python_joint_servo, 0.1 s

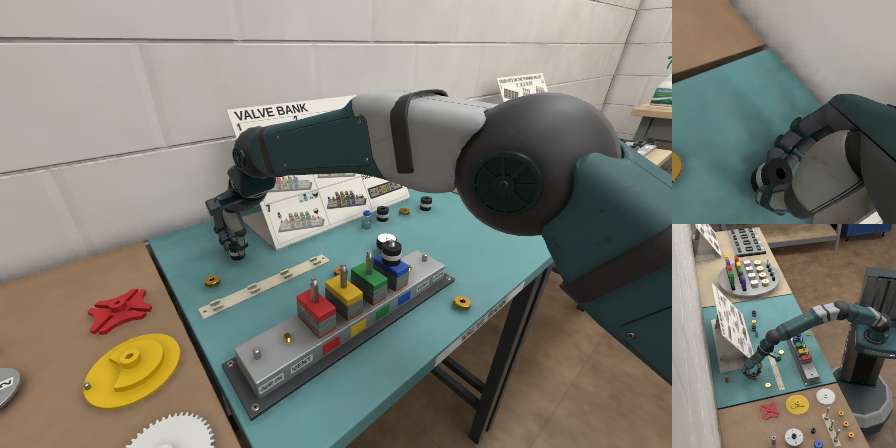R joints 56 52 53 38 0, 491 -621 26, 0 -1 -100, 56 -83 1, 24, tips 15 25 125, 24 63 126, 6 64 126. Torso joints 472. Base. Camera 399 -56 360, -17 -86 -47, -98 21 -2
arm.servo_j([0.984, 0.899, 0.928, 0.662, -0.003])
arm.gripper.move(0.024)
arm.move_thumb(0.015, 0.025, 0.125)
arm.move_index(0.024, 0.063, 0.126)
arm.move_middle(0.006, 0.064, 0.126)
torso.move(0.472)
base.move(0.000, 0.000, 0.000)

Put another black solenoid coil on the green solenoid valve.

arm.gripper.move(0.009)
arm.move_thumb(0.016, 0.029, 0.123)
arm.move_index(0.024, 0.059, 0.125)
arm.move_middle(0.006, 0.063, 0.125)
